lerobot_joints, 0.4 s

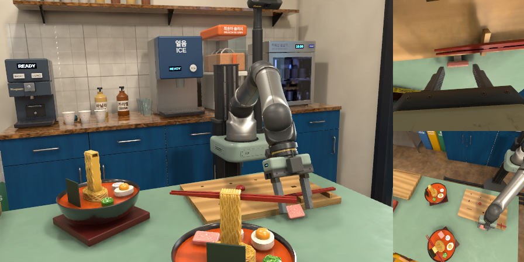R joints 14 61 -14 53 27 46 -30, 787 -239 893, 41 -2 -91, 5 100 0, 61. Torso joints 500. Base. Camera 1391 -696 1224, -93 32 -19, 33 94 -3
{"j1.pos": 13.5, "j2.pos": 61.4, "j3.pos": -14.4, "j4.pos": 52.5, "j5.pos": 26.8, "j6.pos": 45.6, "j7.pos": -30.5, "grip.pos": 55, "t1.pos": 500.3, "forward.pos": 0.0, "left.pos": 0.0, "turn_left.pos": 0.0}

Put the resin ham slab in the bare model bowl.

{"j1.pos": 13.7, "j2.pos": 62.9, "j3.pos": -14.2, "j4.pos": 51.0, "j5.pos": 26.8, "j6.pos": 45.4, "j7.pos": -30.2, "grip.pos": 55, "t1.pos": 500.3, "forward.pos": 0.0, "left.pos": -0.1, "turn_left.pos": 0.0}
